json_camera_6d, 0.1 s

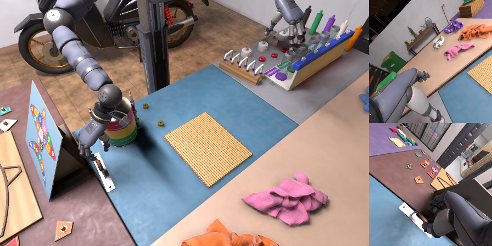R -299 105 805, -1 65 76, -72 52 -46, 33, tips 15 23 124, 21 71 126, 4 71 125, -12 71 122, -28 73 109. L 338 -294 809, -1 65 76, -56 -63 53, 96, tips 15 12 123, 21 -106 124, 4 -106 125, -13 -107 122, -28 -104 102. Base. Camera 818, 1 -65 -76
{"right": {"position": [-0.299, 0.105, 0.805], "rotation": [0.689, 0.554, -0.467, -0.725, 0.515, -0.457], "gripper": 0.033, "thumb": [0.015, 0.023, 0.124], "index": [0.021, 0.071, 0.126], "middle": [0.004, 0.071, 0.125], "ring": [-0.012, 0.071, 0.122], "little": [-0.028, 0.073, 0.109]}, "left": {"position": [0.338, -0.294, 0.809], "rotation": [-0.827, 0.426, -0.368, -0.563, -0.633, 0.531], "gripper": 0.096, "thumb": [0.015, 0.012, 0.123], "index": [0.021, -0.106, 0.124], "middle": [0.004, -0.106, 0.125], "ring": [-0.013, -0.107, 0.122], "little": [-0.028, -0.104, 0.102]}, "base": [0.000, 0.000, 0.000]}

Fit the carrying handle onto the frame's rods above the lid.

{"right": {"position": [-0.317, 0.133, 0.825], "rotation": [0.630, 0.594, -0.501, -0.777, 0.470, -0.419], "gripper": 0.033, "thumb": [0.014, 0.023, 0.124], "index": [0.021, 0.071, 0.126], "middle": [0.004, 0.071, 0.125], "ring": [-0.012, 0.070, 0.122], "little": [-0.028, 0.073, 0.109]}, "left": {"position": [0.338, -0.294, 0.809], "rotation": [-0.827, 0.426, -0.368, -0.563, -0.634, 0.531], "gripper": 0.096, "thumb": [0.015, 0.012, 0.123], "index": [0.021, -0.106, 0.124], "middle": [0.004, -0.106, 0.125], "ring": [-0.013, -0.107, 0.122], "little": [-0.028, -0.104, 0.102]}, "base": [0.000, 0.000, 0.000]}
